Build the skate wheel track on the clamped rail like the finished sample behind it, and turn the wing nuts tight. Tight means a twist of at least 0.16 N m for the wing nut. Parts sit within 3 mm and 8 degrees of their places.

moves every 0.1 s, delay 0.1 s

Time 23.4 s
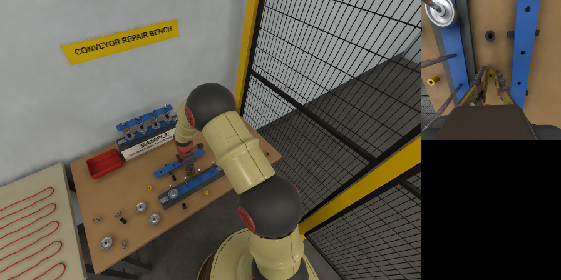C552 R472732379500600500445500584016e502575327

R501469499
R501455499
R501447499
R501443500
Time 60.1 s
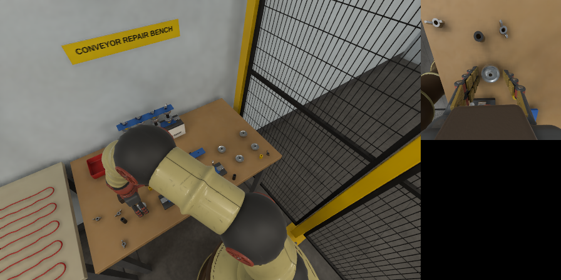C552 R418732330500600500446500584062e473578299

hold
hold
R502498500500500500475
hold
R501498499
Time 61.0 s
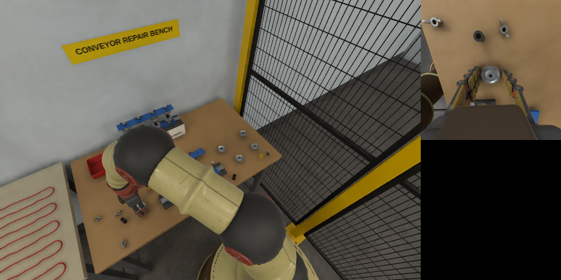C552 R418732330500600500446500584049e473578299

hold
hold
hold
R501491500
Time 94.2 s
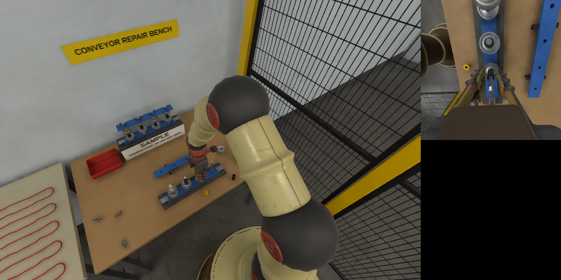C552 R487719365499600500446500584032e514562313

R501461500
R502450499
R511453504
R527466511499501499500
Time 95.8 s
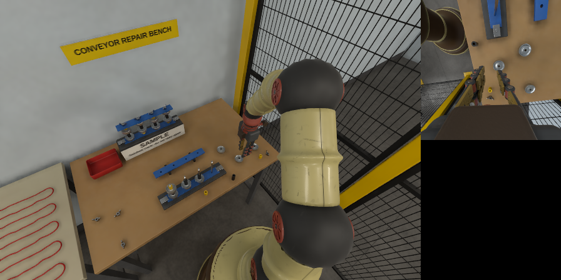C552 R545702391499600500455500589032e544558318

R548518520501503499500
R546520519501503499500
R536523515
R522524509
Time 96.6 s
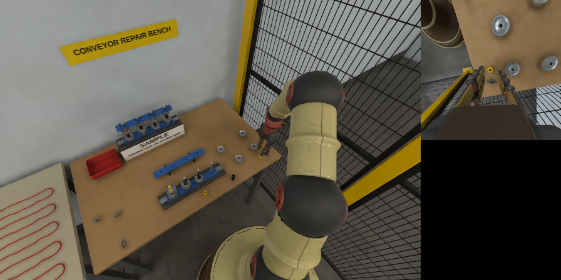C552 R571719402499600500461500592032e557572332

hold
hold
R498499499
hold
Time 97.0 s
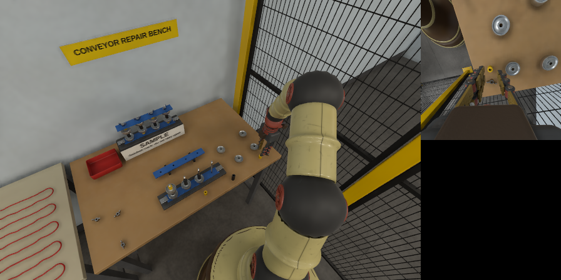C552 R572719402499600500461500592032e557572332

hold
hold
R501508498
R502518498
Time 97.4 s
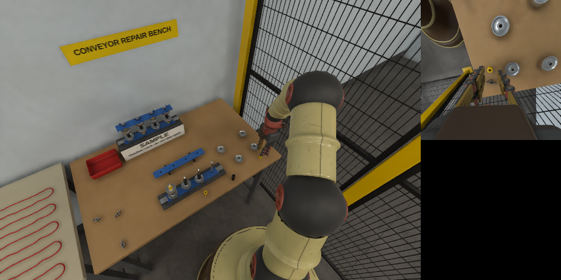C552 R571719403500600500461499592032e557573333

R502524497
R502523498
R501519498
R500513498
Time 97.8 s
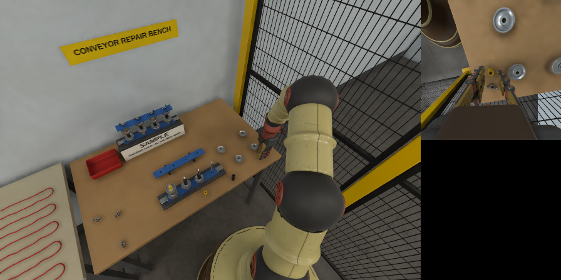C552 R572728402499600500461500592032e558578336

R499505499
hold
hold
hold
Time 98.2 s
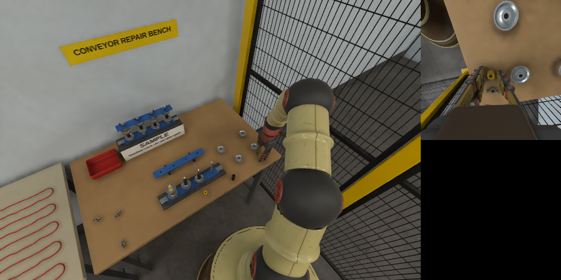C552 R572732402499600500461500592032e559580338

hold
hold
R500499499500500500477
hold
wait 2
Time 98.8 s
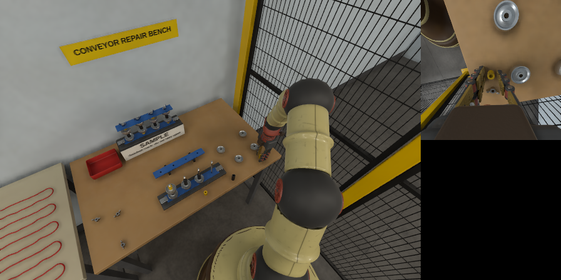C552 R572732402499600500461500592026e559581338

hold
hold
hold
hold
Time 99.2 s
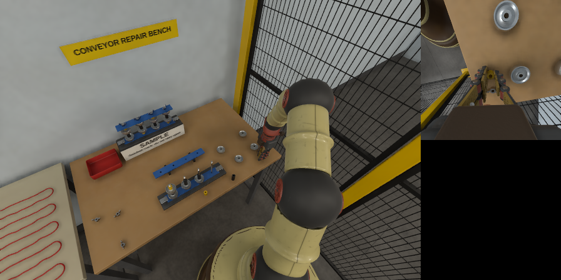C552 R573732402499600500461500592016e559581338

R499490499
R499477499
R494464497500499499500
R484457492500498500500
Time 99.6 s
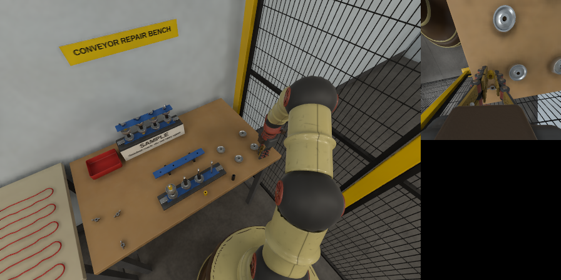C552 R572727402500600500461499592015e558578335

R471459488500497500500
R461467484499497500500
R455473482499497500500
R453475482499496501500
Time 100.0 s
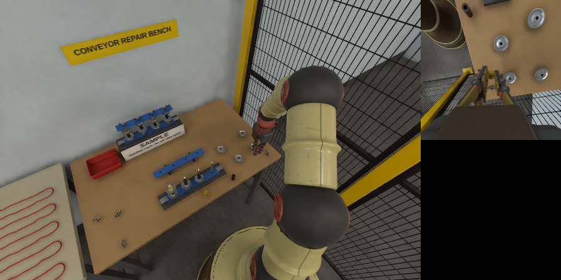C552 R557710396501600501457500590015e549564324

R454474481499496501500
R454474481499497501500
R453474481500497501500
R453476481500497501500
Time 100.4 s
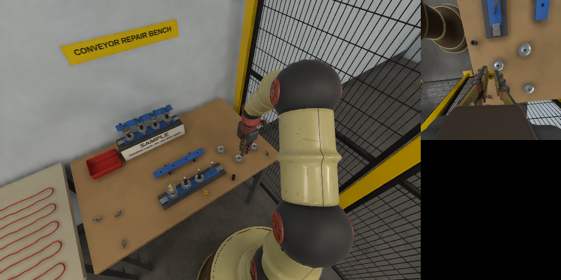C552 R537699389501600501452499588015e540555314

R452481481499496501500
R450487480499496501500
R450493480499497501500
R451498480499497501500
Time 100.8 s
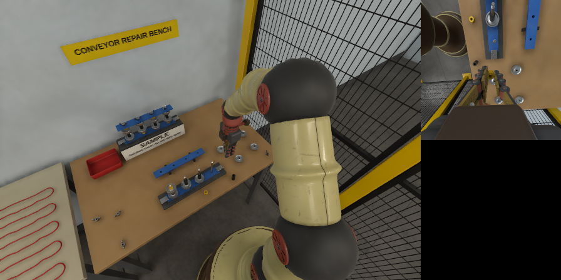C552 R516693381501600501448500585015e532551306

R458503483499497501500
R470509488
R484510492
R495505497
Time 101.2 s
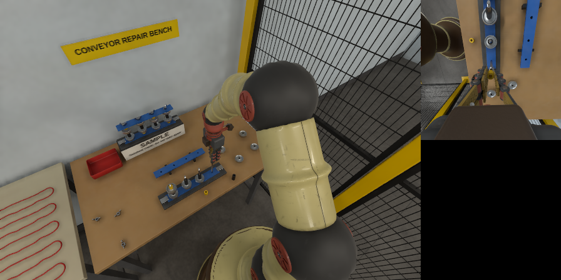C552 R503696376501600500446500584015e527552306

R500499499
R501498499
hold
hold
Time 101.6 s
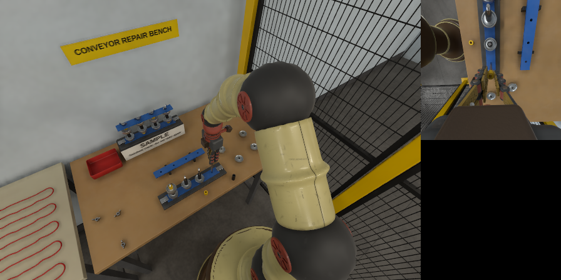C552 R502697375500600500446500584015e526552306

hold
R502499500
hold
hold
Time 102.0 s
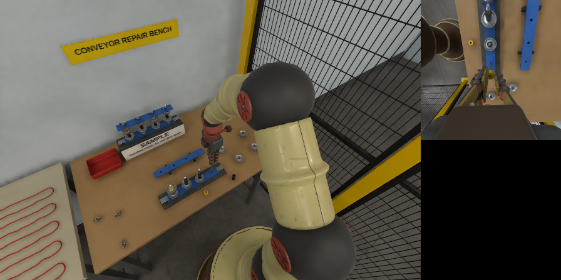C552 R503697376500600500446500584015e526552306

hold
R502498500
R502499501
R502500500
R502501499
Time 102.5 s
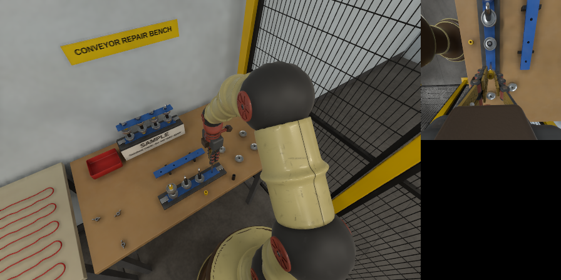C552 R503697376500600500446500584015e526552306

R501503499
R501505499
hold
R501500500
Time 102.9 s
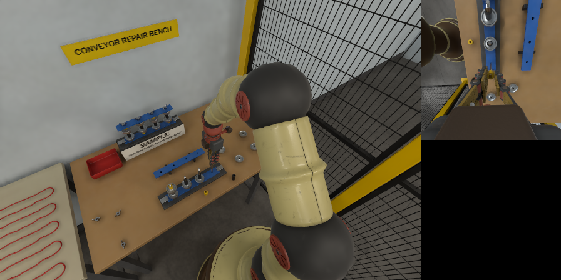C552 R503699376500600500446500584015e526553308

hold
hold
R501509499
R501522499
R501535499
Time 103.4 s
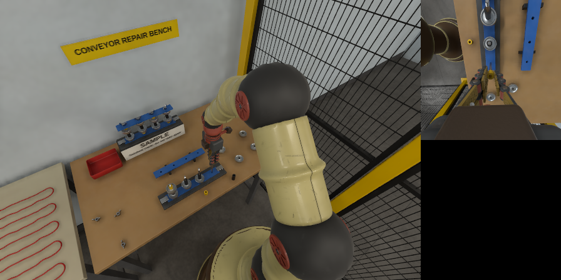C552 R503702376500600500446500584015e524556311

R502542499
R502543499
R501539499
R501528499
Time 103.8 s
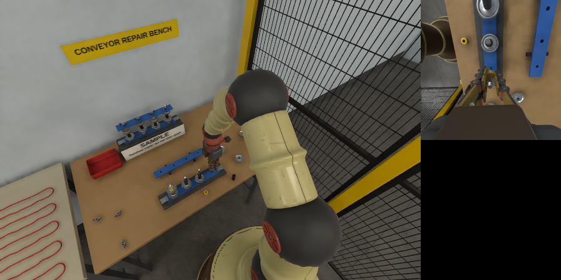C552 R503718376500600499446501584015e522563319

R501519499
R502508499
hold
hold
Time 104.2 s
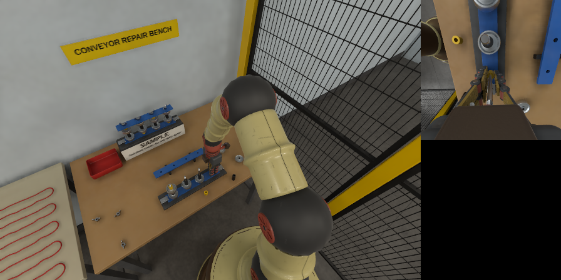C552 R503728376500600500446500584015e521569323

R501499499
R501499499500500500540
R501498499500500500540
R501497499500500500540
R501497500500500500540
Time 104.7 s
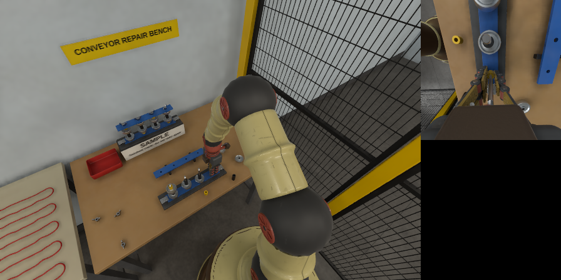C552 R503728376500600500446500584015e520569323

R501497500500500500540
R501497499500500500540
R501495499500500500538
R501485499
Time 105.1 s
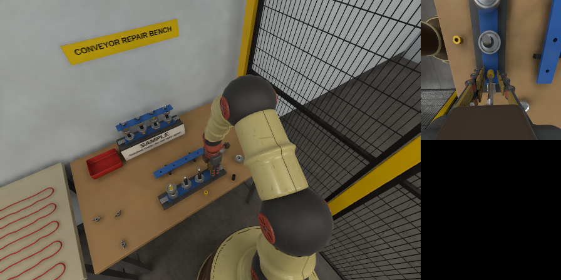C552 R503727376500600500446500584037e520569323

R501472500
R501458500
R501451499
R502447500
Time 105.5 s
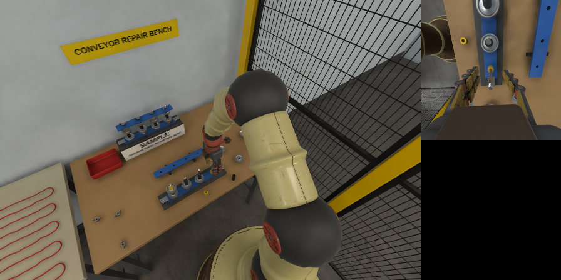C552 R503711376500600500446500584062e523559314

R506450503
R519465513500501500500
R533481523499502500500
R542493529499503500500
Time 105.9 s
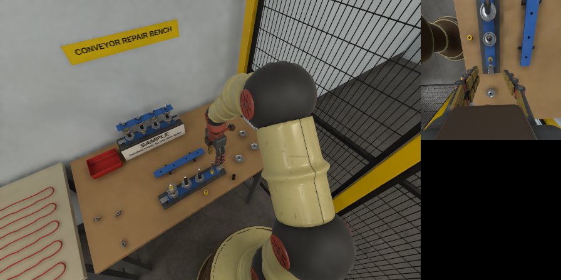C552 R510696382500600500447500585062e529553310

R544499530500503500500
R543504529500503500500
R542507529501504499500
R542512528501504499500
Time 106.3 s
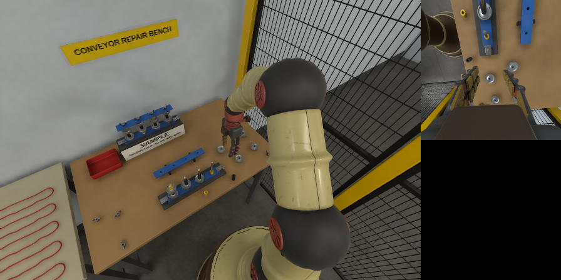C552 R528698394499600500451500587062e536557317

R542514527500503499500
R542515527500503499500
R541515528501503499500
R541515528501503499500
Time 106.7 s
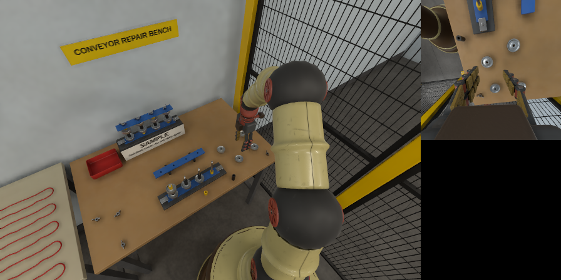C552 R546704406499600499456501590062e544565328

R541515528501504499500
R538517526501504500500
R534520523501503500500
R523522515
